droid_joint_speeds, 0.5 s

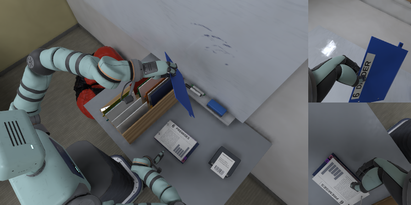R joints 71 62 -104 129 41 -78 -51, 427 -206 825, 94 5 -35, -35 -2 -94, 22, tips 13 22 105, 18 56 105, 4 57 105. L joints 139 30 -86 69 92 -60 63, 564 -136 1372, 58 -10 -81, -65 53 -54, 0, tips 13 -34 104, 17 -44 104, 4 -43 105. Torso joints 251. Base. Camera 308 -381 1872, 26 37 -89, 73 -68 -8

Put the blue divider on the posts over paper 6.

[-0.17, -0.07, 0.16, 0.09, -0.47, -0.78, 0.50, 0.73, 0.000, 0.000, 0.000, 0.000, 0.000, 0.000, 0.000, 0.000, 0.000, 0.00, 0.00, 0.00, 0.00, 0.00, 0.00, 0.00, 1.00, 0.000, 0.000, 0.000, 0.000, 0.000, 0.000, 0.000, 0.000, 0.000, 0.000, 0.000, 0.000, 0.000]
